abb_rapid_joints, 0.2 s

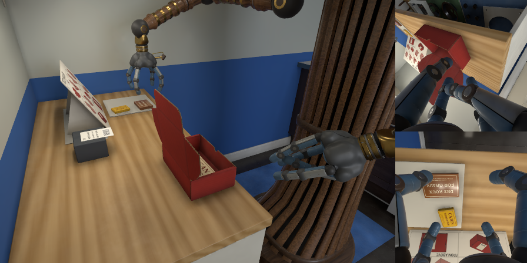R joints 75 97 -113 91 98 -67 -34, 623 -615 995, 0 1 -100, 68 73 0, 137, tips 0 -79 179, 78 0 179, 0 78 179, -78 0 179. L joints 91 91 -132 136 53 -6 4, 491 246 994, 50 -65 -57, -35 46 -82, 0, tips 0 -29 159, 32 -5 189, -1 -37 190, -32 -3 189. Torso joints 417. Base. Camera 951 608 1382, -41 -79 -46, -89 46 1
T_ROB_R: MoveAbsJ [75.4,97.3,-112.8,91.3,97.7,-66.7,-34.2], vmax, fine, tool0;
T_ROB_R: g_MoveTo 136.8;
T_ROB_R: Set_thumb [0.0,-78.6,179.0];
T_ROB_R: Set_index [77.8,0.0,178.8];
T_ROB_R: Set_middle [0.1,77.8,178.8];
T_ROB_R: Set_ring [-78.4,-0.4,178.6];
T_ROB_L: MoveAbsJ [91.5,90.7,-132.3,136.0,52.9,-6.2,4.0], vmax, fine, tool0;
T_ROB_L: g_MoveTo 0.0;
T_ROB_L: Set_thumb [0.0,-28.6,159.0];
T_ROB_L: Set_index [31.6,-4.8,189.4];
T_ROB_L: Set_middle [-0.9,-37.2,190.5];
T_ROB_L: Set_ring [-31.7,-3.5,189.4];
Set_torso [417.0];
Set_base [0.0,0.0,0.0];

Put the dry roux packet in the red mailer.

T_ROB_R: MoveAbsJ [75.6,95.4,-113.4,84.9,97.9,-66.7,-40.3], vmax, fine, tool0;
T_ROB_R: g_MoveTo 137.1;
T_ROB_R: Set_thumb [0.0,-78.4,179.0];
T_ROB_R: Set_index [77.8,0.0,179.5];
T_ROB_R: Set_middle [0.1,78.3,179.5];
T_ROB_R: Set_ring [-78.4,-0.5,178.6];
T_ROB_L: Set_thumb [0.0,-29.8,158.0];
T_ROB_L: Set_index [32.3,-5.2,189.3];
T_ROB_L: Set_middle [-0.9,-34.1,189.8];
T_ROB_L: Set_ring [-31.8,-3.2,189.7];
Set_base [-0.2,0.0,0.0];
